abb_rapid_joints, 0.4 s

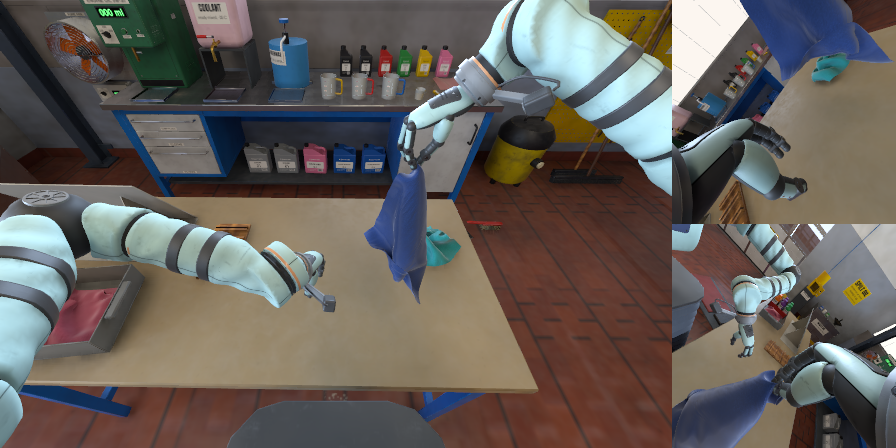R joints 78 59 -44 95 143 -98 1, 452 -136 1270, 0 0 -100, 9 100 0, 0, tips 12 39 103, 18 45 104, 3 43 104. L joints 75 44 -87 129 63 -95 123, 374 46 1021, 0 0 -100, -97 26 0, 39, tips 12 -13 105, 18 -65 105, 3 -65 105. Torso joints 372. Base. Head 0 45. Camera 86 -1 1505, 69 0 -72, 0 -100 0
T_ROB_R: MoveAbsJ [78.0,59.4,-44.3,95.2,143.0,-97.9,0.9], vmax, fine, tool0;
T_ROB_R: g_MoveTo 0.0;
T_ROB_R: Set_thumb [12.2,38.8,102.7];
T_ROB_R: Set_index [18.4,45.0,104.5];
T_ROB_R: Set_middle [3.3,43.3,103.9];
T_ROB_L: MoveAbsJ [74.9,43.9,-87.3,128.6,62.9,-94.5,122.6], vmax, fine, tool0;
T_ROB_L: g_MoveTo 39.4;
T_ROB_L: Set_thumb [12.3,-13.3,104.6];
T_ROB_L: Set_index [17.8,-65.1,105.4];
T_ROB_L: Set_middle [3.1,-65.4,105.4];
Set_torso [372.3];
Set_base [0.0,0.0,0.0];
Set_head [0.1,45.0];

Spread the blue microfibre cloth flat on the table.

T_ROB_R: MoveAbsJ [80.7,54.9,-46.4,99.8,138.1,-93.4,7.2], vmax, fine, tool0;
T_ROB_R: Set_thumb [18.4,68.4,83.5];
T_ROB_R: Set_index [16.1,23.9,92.4];
T_ROB_R: Set_middle [4.2,33.8,98.8];
T_ROB_L: MoveAbsJ [74.1,46.2,-87.3,129.5,62.0,-93.5,121.8], vmax, fine, tool0;
T_ROB_L: g_MoveTo 39.8;
T_ROB_L: Set_thumb [12.4,-13.0,104.6];
T_ROB_L: Set_index [17.7,-64.5,105.4];
T_ROB_L: Set_middle [3.2,-64.7,105.3];
Set_base [0.0,-0.2,0.0];
